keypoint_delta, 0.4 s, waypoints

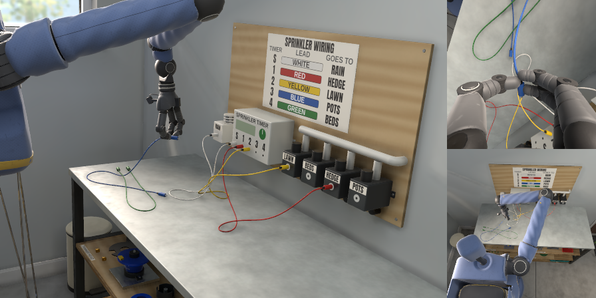R -170 484 1819, 9 100 -1, 41 -3 91, 0, tips 0 -14 159, 15 2 159, -15 14 161. Base. Camera 1583, 2 27 96, 100 -6 0

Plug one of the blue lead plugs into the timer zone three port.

R579497459504501519492499522t500519487i500487491m500482490 B500500500
